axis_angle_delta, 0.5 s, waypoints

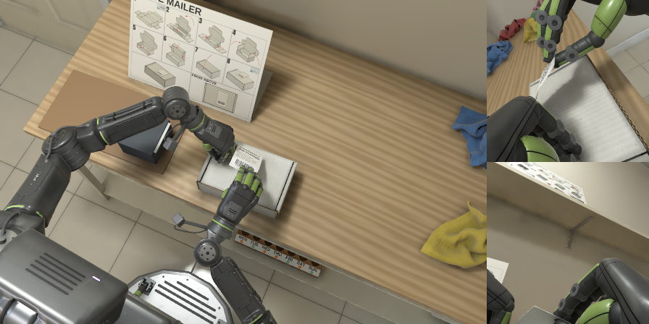R 486 -69 975, 91 17 -37, 41 -28 87, 0, tips 16 34 123, 22 45 123, 4 47 125, -13 47 121, -28 49 109. L 513 24 891, -10 -6 -99, -21 98 -4, 0, tips 15 -41 124, 21 -51 126, 4 -50 125, -12 -51 122, -28 -53 109. Base. Camera 126 -263 2058, 32 18 -93, 48 -88 0

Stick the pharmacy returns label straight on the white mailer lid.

right position: 0.5 0.1 0.6; rotation: -0.97 -0.12 0.21 7.3; thumb: 0.1 0.9 -0.3; index: -0.1 -0.6 -0.3; middle: 0.0 -0.3 -0.2; ring: 0.0 0.0 0.0
left position: 0.3 2.7 2.0; rotation: 0.65 0.57 0.50 0.3; thumb: 0.1 -0.3 -0.1; index: 0.0 0.3 -0.1; middle: 0.0 0.0 0.0; ring: 0.0 0.0 0.0; little: 0.0 0.1 0.0
base: 0.0 0.0 0.0
